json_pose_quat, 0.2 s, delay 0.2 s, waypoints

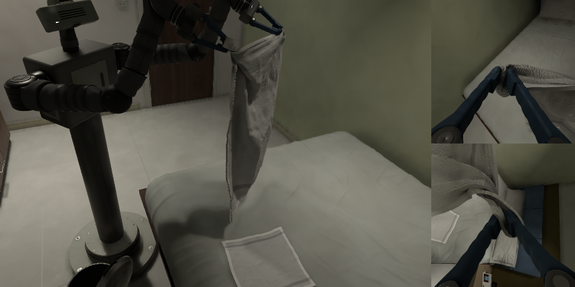R 671 90 1418, 86 26 -44, 45 3 89, 2. L 729 447 1406, 86 25 -45, 3 -89 -45, 6. Camera 1096 -800 1717, -37 73 -57, 88 47 4
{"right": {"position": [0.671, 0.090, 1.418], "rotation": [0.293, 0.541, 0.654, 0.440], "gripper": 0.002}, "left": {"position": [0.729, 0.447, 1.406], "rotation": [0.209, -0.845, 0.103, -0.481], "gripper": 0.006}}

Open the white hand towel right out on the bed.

{"right": {"position": [0.677, 0.086, 1.445], "rotation": [0.303, 0.539, 0.646, 0.448], "gripper": 0.000}, "left": {"position": [0.734, 0.448, 1.430], "rotation": [0.216, -0.839, 0.100, -0.489], "gripper": 0.004}}
